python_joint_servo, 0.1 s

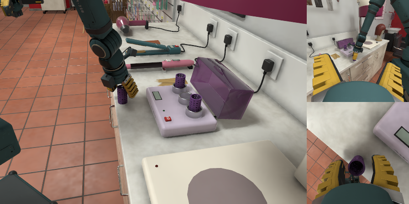R joints -15 34 -34 125 72 5 91, 509 -266 909, 35 3 -94, 7 -100 0, 57. L joints 12 22 -1 120 67 78 27, 460 97 1142, 2 -100 -7, -98 -1 -18, 87. Torso joints 114. Camera -20 -707 1304, 72 43 -54, 53 -85 3
right.servo_j([-0.261, 0.589, -0.591, 2.179, 1.260, 0.090, 1.586])
right.gripper.move(0.057)
left.servo_j([0.202, 0.381, -0.026, 2.099, 1.161, 1.367, 0.475])
left.gripper.move(0.087)
torso.move(0.114)

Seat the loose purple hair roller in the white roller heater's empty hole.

right.servo_j([-0.258, 0.588, -0.590, 2.179, 1.260, 0.090, 1.585])
right.gripper.move(0.026)
